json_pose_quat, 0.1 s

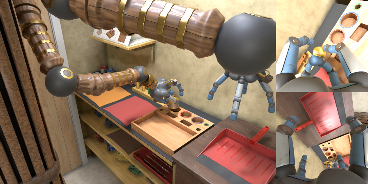R 597 -493 1075, 0 0 -100, -35 94 0, 195, tips 0 -110 179, 109 0 179, 0 109 179, -109 0 179. L 655 -109 904, 68 -20 -71, -28 -96 0, 49, tips 0 17 177, 50 0 179, 0 -51 186, 26 0 114. Base. Camera -171 -857 1531, 54 71 -46, 78 -63 -5
{"right": {"position": [0.597, -0.493, 1.075], "rotation": [0.001, 0.178, -0.984, -0.002], "gripper": 0.195, "thumb": [0.000, -0.110, 0.179], "index": [0.109, 0.000, 0.179], "middle": [0.000, 0.109, 0.179], "ring": [-0.109, 0.000, 0.179]}, "left": {"position": [0.655, -0.109, 0.904], "rotation": [0.056, 0.915, -0.131, 0.378], "gripper": 0.049, "thumb": [0.000, 0.017, 0.177], "index": [0.050, 0.000, 0.179], "middle": [0.000, -0.051, 0.186], "ring": [0.026, 0.000, 0.114]}, "base": [0.000, 0.000, 0.000]}

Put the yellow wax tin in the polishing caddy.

{"left": {"position": [0.655, -0.109, 0.903], "rotation": [0.048, 0.914, -0.134, 0.380], "gripper": 0.034, "thumb": [0.000, 0.008, 0.172], "middle": [0.000, -0.035, 0.183]}}
